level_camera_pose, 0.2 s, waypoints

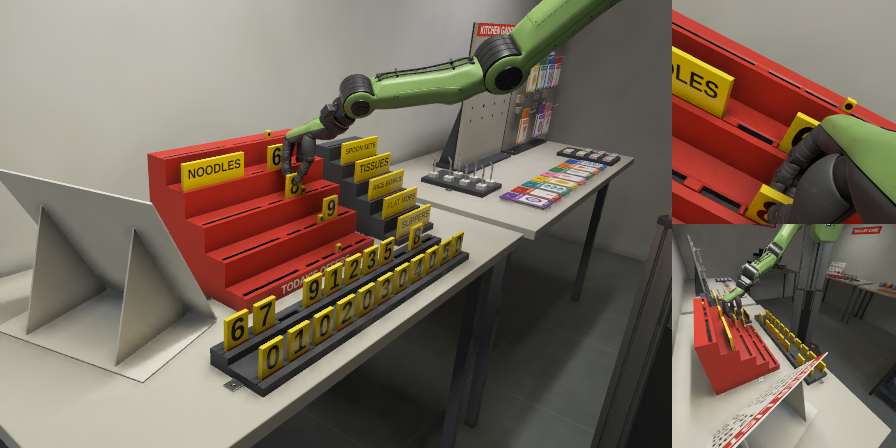R -67 343 1140, -15 98 -10, -78 -6 62, 4, tips 15 37 124, 24 55 125, 6 55 125, -10 43 56. Base. Camera 526, 2 36 93, 100 -7 0
R483586535485598490422494562004t500500500i500500500m500500500r500500500 B500500500

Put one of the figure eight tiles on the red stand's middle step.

R483586535485598490422494562005t500498500i500502500m500502500r500499500
